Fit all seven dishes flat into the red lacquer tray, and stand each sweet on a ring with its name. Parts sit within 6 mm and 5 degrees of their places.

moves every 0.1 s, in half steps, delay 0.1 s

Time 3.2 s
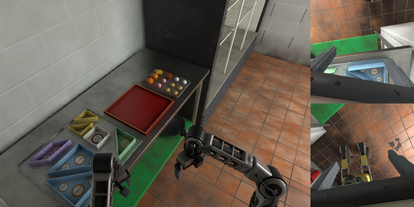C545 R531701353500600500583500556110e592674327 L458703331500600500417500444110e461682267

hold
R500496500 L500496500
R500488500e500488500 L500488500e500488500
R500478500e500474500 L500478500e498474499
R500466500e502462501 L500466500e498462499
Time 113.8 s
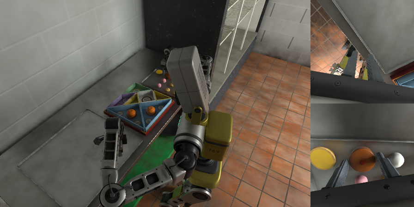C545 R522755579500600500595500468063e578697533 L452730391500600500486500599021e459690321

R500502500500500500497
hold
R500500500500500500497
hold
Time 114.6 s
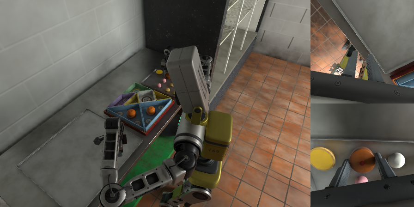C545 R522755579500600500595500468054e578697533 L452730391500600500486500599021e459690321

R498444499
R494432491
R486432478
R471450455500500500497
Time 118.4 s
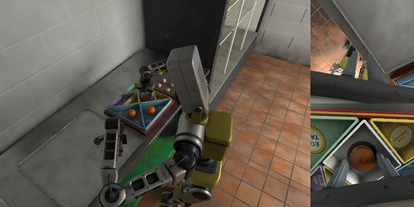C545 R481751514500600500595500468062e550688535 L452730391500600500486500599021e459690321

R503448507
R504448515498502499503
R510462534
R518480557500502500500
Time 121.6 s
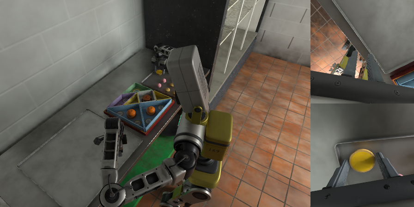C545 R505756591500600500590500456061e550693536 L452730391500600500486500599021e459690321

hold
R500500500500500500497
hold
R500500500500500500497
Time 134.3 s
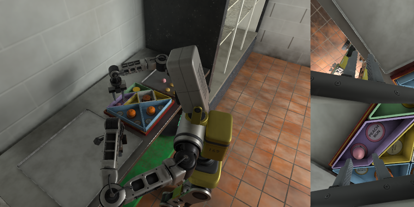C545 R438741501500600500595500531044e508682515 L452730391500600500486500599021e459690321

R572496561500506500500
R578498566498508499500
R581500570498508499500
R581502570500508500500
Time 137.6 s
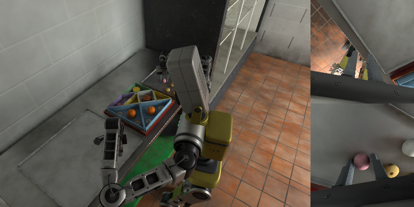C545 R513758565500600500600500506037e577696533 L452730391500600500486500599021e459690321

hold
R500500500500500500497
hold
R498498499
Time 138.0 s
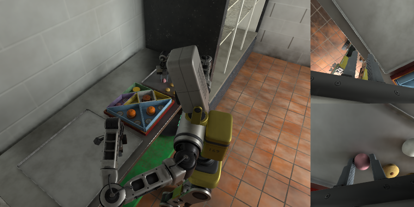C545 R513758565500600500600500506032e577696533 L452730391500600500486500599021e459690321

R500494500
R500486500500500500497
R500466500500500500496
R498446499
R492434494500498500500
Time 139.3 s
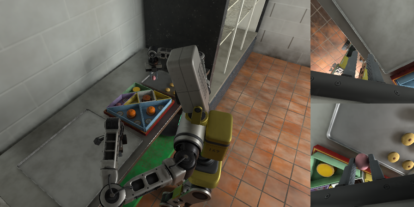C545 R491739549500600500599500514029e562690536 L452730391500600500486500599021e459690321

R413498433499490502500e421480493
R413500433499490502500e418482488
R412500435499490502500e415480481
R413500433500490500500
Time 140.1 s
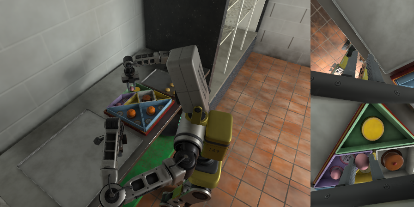C545 R452739519501600500596499529029e522682525 L452730391500600500486500599021e459690321

R462518471502496501500
R480528486
R492532494500498500500
R500536500
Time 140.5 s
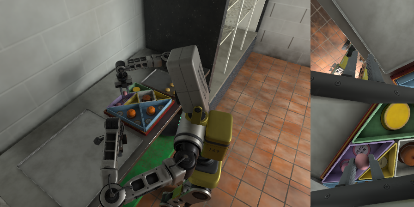C545 R445744513501600500595499531029e516684522 L452730391500600500486500599021e459690321

R500538500
R500536500
R500532500
R500524500
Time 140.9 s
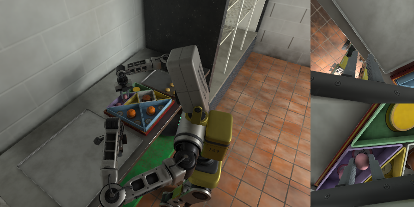C545 R445751513501600500595499532029e516687522 L452730391500600500486500599021e459690321

R500520500
R500512500
R500506500
R500502500
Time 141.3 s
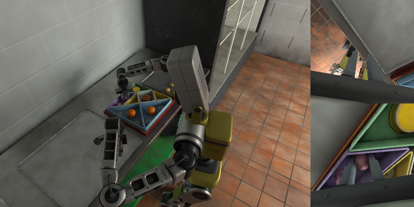C545 R445755513500600500595500532029e515689523 L452730391500600500486500599021e459690321

hold
hold
R500500500500500500509
hold
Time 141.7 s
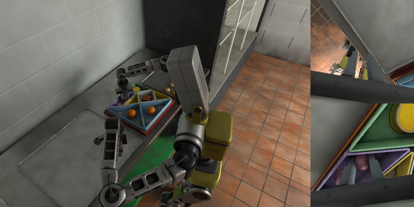C545 R445756513500600500595500532038e515689523 L452730391500600500486500599021e459690321

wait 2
R500498500
R500492500
R500478500
R500458500
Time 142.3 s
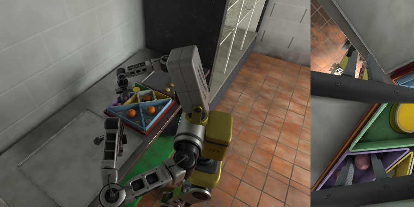C545 R445754513500600500595500532038e515688523 L452730391500600500486500599021e459690321

R502444501e506470499
R506440502
R519450508500502500507
R539468518500504500500
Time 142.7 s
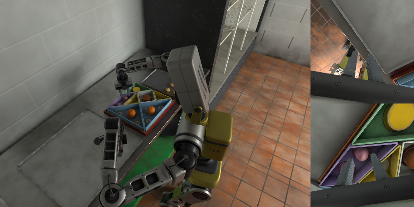C545 R445744514500600500595500532038e517683523 L452730391500600500486500599021e459690321

R561484528500508500500
R582494536500510500500
R593498542500510500500
R599500544498510499500
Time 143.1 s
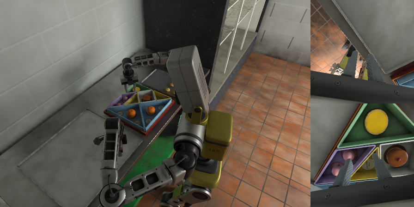C545 R460740520500600500596500526045e534683531 L452730391500600500486500599021e459690321

R599502544498510499500
R601502545500510500500
R599500544500510500500
R599500544500512497500
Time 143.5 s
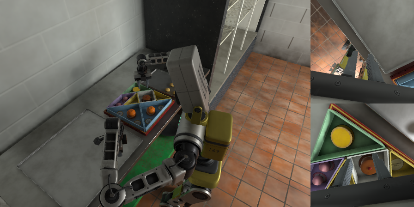C545 R478740528499600500598501520045e551686535 L452730391500600500486500599021e459690321

R599500544500512497500
R599500544500510500500
R600500546500510500500
R600500546501510498500
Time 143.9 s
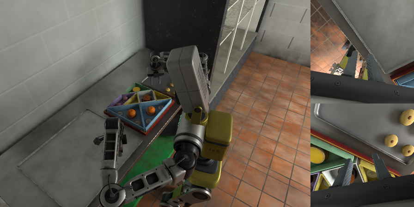C545 R502740539499600500599501511045e577695533 L452730391500600500486500599021e459690321

R599504544500510497500e577544471
R599512544500512497500
R599518544500512500500
R599524544500510500500e569524458
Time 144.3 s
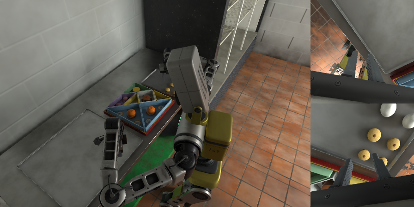C545 R524741549500600500600500503045e593704526 L452730391500600500486500599021e459690321

R597526542501510498500e563502459
R595526543501510498500
R582524536501510498500
R562520530500508500500
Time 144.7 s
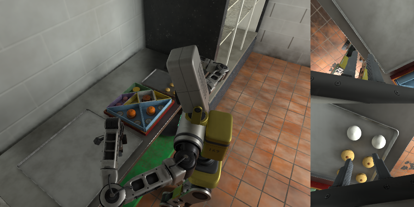C545 R542746557500600500600500496045e603705520 L452730391500600500486500599021e459690321

R540514519
R519510508
R506506502
hold
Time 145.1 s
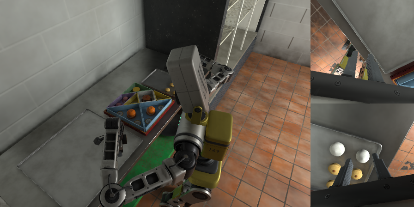C545 R552749561499600500600501493045e607706516 L452730391500600500486500599021e459690321

hold
hold
R497510500
R497522500
R499530502
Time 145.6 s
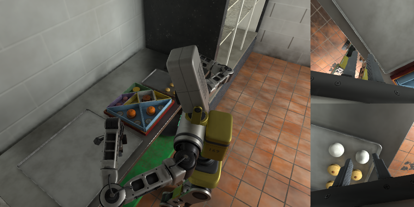C545 R552751561500600500600500493045e607706516 L452730391500600500486500599021e459690321

R500530500500500500497
R500524500e502508497
R500516500500500500496
R500508500
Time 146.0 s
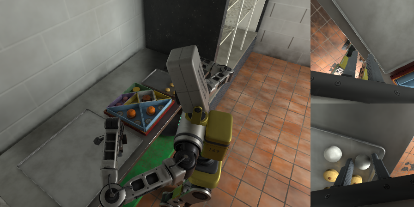C545 R551757561500600500600500493041e607707516 L452730391500600500486500599021e459690321

R500504500500500500497
hold
R500500500500500500497
hold
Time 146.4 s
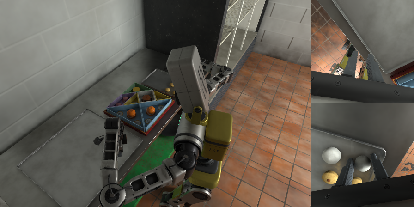C545 R551758561500600500600500493038e607707516 L452730391500600500486500599021e459690321

R500498500500500500497
hold
R500498500
R500494500
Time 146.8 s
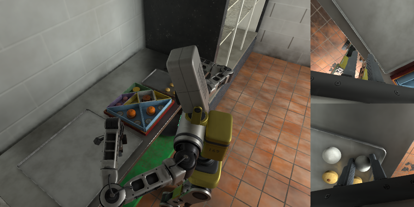C545 R551757561500600500600500493033e607706516 L452730391500600500486500599021e459690321

R500478500
R500458500
R497442498500502500500
R490434490500504500500e494480508
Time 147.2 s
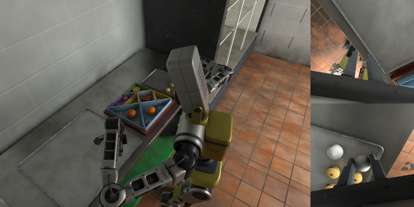C545 R551751561500600500600500493033e607706516 L452730391500600500486500599021e459690321

R477440477500508500500e497466508
R460456459500512500500e492458511
R445476443500518500500e488466514
R432490430500522500500e480482518
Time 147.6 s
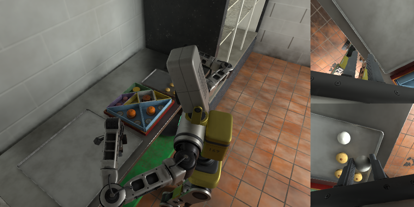C545 R543740553500600500599500484033e606698518 L452730391500600500486500599021e459690321

R425498422498524499500e470492525
R424500421498526499500e462498529
R424502421499526502500
R425504422499526502500
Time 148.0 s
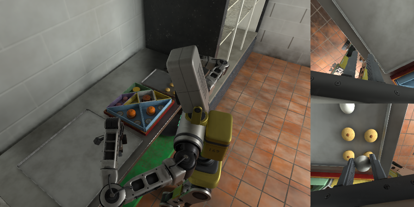C545 R529740538501600500595500468033e600697523 L452730391500600500486500599021e459690321

R425508422499524502500
R425510422500524500500
R431510429500524500500
R441508441499520502500
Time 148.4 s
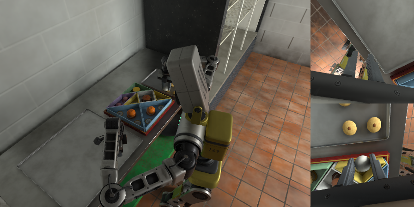C545 R514741522500600501588500452033e587695530 L452730391500600500486500599021e459690321

R459506458499514502500
R476504475499508502500
R488502489500504500500
hold
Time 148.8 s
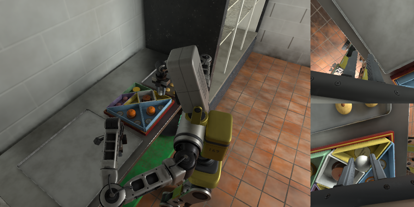C545 R506742514500600500583500444033e575694534 L452730391500600500486500599021e459690321

R500500500
hold
hold
R500512500
R502524501
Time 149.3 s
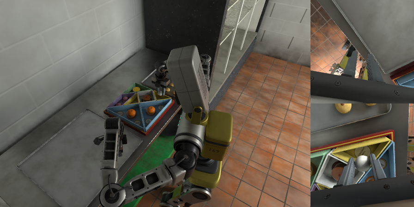C545 R506743514500600500583500444033e574694534 L452730391500600500486500599021e459690321

R502530501
R500532500
R498532499
R500530500
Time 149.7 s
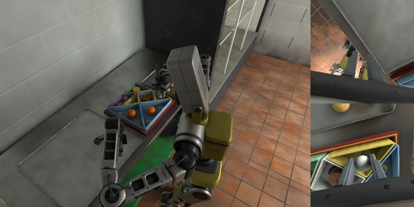C545 R506749514500600500583500444033e575695534 L452730391500600500486500599021e459690321

R500526500
R500522500
R500516500
R499510502
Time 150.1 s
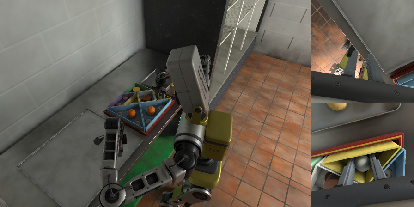C545 R506755514500600500583500444033e575695534 L452730391500600500486500599021e459690321

R500506500
hold
R500500500
hold
R500500500500500500505
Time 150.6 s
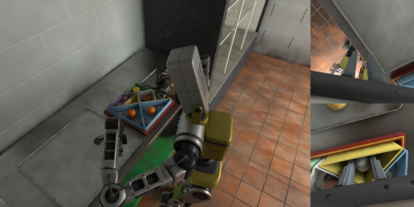C545 R506756514500600500583500444033e575695534 L452730391500600500486500599021e459690321

hold
hold
R500494500
R500484500
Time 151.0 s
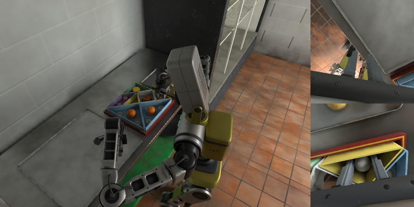C545 R506756514500600500583500444038e575695534 L452730391500600500486500599021e459690321

R500466500
R500448500
R504440505500502500500
R508444513500504500507
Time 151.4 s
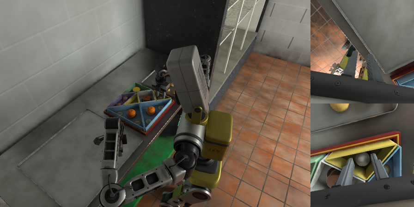C545 R506749514500600500583500444038e575695534 L452730391500600500486500599021e459690321

R518460533500512500500
R531480554498520499500
R543492575498526499500
R551500590500530500500e557510479 Le499500502
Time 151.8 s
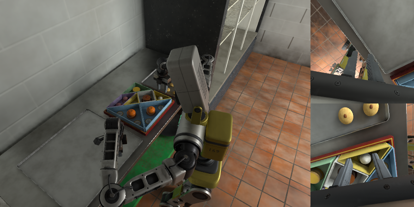C545 R509740520500600500578500437045e580694532 L452730391500600500486500599021e459690321

R556506597502532501500
R556512597500534500500
R556520597501534498500
R555526598501534498500
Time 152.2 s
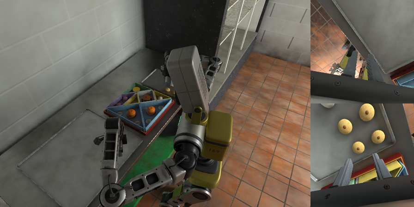C545 R521741540500600499561500421045e591696528 L452730391500600500486500599021e459690321

R555528595501532498500e517504490 Le500498500
R551526590502530501500e509506494
R541522573502526501500
R531520554501520498500
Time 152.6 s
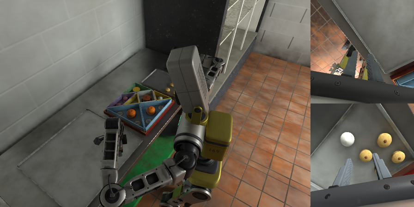C545 R534747562500600499538500408045e596696525 L452730391500600500486500599021e459690321

R517514532501510498500
R507508515502504501500
hold
hold
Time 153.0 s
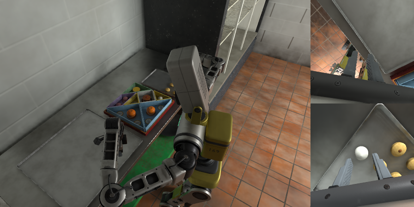C545 R537750568500600500532500405045e595696526 L452730391500600500486500599021e459690321

hold
hold
R498510499
R497522500
R499530502
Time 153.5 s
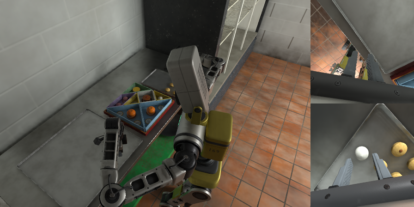C545 R537751568500600500531500405045e595696526 L452730391500600500486500599021e459690321

R500530500500500500497
R501524498
R500516500500500500497
hold
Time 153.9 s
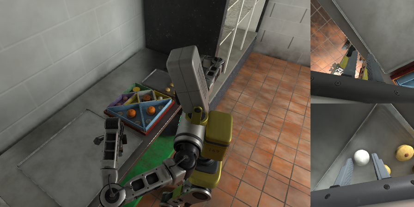C545 R537757568500600500531500405039e595695526 L452730391500600500486500599021e459690321

R500504500500500500497
hold
R500500500500500500497
hold
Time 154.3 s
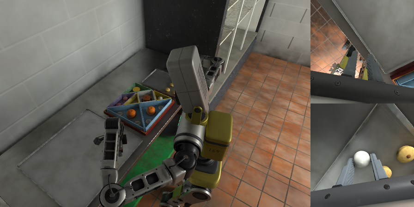C545 R537758568500600500531500405034e595695526 L452730391500600500486500599021e459690321

R500500500500500500497
R500498500
R500494500
R500486500
R500468500
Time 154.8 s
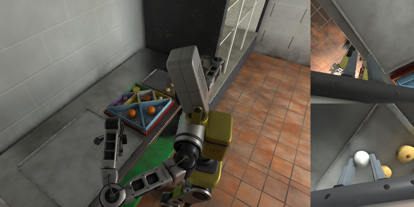C545 R537757568500600500531500405033e595695526 L452730391500600500486500599021e459690321

R498448499
R492436494500502500500e496504502
R483434486500506500500e489504505
R465448470500512500500e481502509
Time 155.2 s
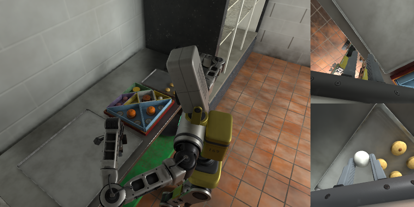C545 R536746567499600500530500405033e594696526 L452730391500600500486500599021e459690321

R445468456500518500500e475500514
R430486443498524499500
R420496436498528499500
R417500431500528500500
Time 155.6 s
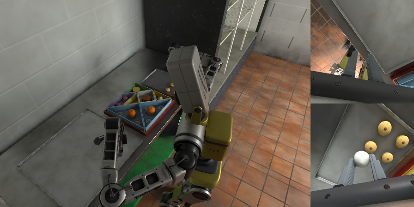C545 R525739559500600500519500402033e590696528 L452730391500600500486500599021e459690321

R417500431500528500500
R417500431500528500500
R414500431500530500500
R414500431499530502500
